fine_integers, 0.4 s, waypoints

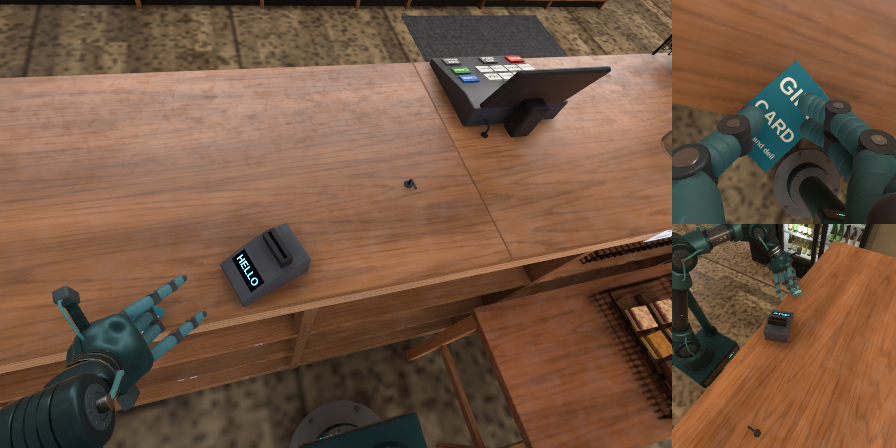R 404 451 31, 57 1 -82, 25 -95 16, 25, tips 0 -24 145, 35 102 129, 12 18 146, -12 20 147, -35 102 129. Camera 212 250 654, 44 -24 -86, -24 -96 15
40410,45122,3098,28890,4487,9166,2465,0,-2398,14538,3455,10215,12911,1152,1772,14627,-1151,2003,14703,-3454,10213,12913

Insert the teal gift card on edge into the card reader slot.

39842,43842,3708,27316,11917,9092,2022,0,-2084,14441,3454,10230,12838,1152,1782,14622,-1152,1839,14636,-3454,10230,12838
